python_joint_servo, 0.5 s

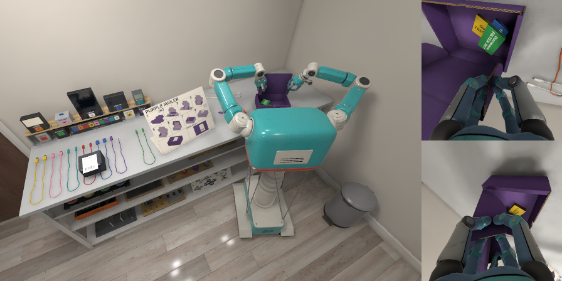R joints 97 71 -67 114 -87 69 119, 508 -172 171, 41 32 -85, -63 78 -1, 4, tips 0 -10 122, 12 0 122, 0 7 123, -7 0 123. L joints 112 50 -81 102 93 -63 38, 514 35 169, 38 -34 -86, -64 58 -51, 5, tips 0 10 122, 8 0 123, 0 -9 123, -10 0 124. Torso joints 297. Base. Camera -757 461 973, 68 -2 -73, -4 -100 0
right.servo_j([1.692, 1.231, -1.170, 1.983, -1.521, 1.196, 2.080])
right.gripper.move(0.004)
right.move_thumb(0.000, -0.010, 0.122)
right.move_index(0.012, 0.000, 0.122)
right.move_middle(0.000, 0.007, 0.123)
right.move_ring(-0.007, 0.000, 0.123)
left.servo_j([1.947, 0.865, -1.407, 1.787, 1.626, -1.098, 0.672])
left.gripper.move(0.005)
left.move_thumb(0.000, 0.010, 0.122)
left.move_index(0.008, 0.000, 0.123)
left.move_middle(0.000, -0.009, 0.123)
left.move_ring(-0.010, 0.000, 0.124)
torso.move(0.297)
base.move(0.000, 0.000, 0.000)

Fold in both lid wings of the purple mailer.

right.servo_j([1.622, 1.303, -1.190, 2.240, -1.828, 1.094, 2.289])
right.gripper.move(0.000)
right.move_thumb(0.000, 0.002, 0.115)
right.move_index(-0.003, 0.000, 0.113)
right.move_middle(0.000, -0.012, 0.110)
right.move_ring(0.013, 0.000, 0.109)
left.servo_j([1.934, 0.902, -1.466, 2.043, 1.278, -1.035, 0.957])
left.gripper.move(0.000)
left.move_thumb(0.000, -0.002, 0.116)
left.move_index(-0.011, -0.001, 0.110)
left.move_middle(0.000, 0.008, 0.112)
left.move_ring(0.014, -0.001, 0.108)
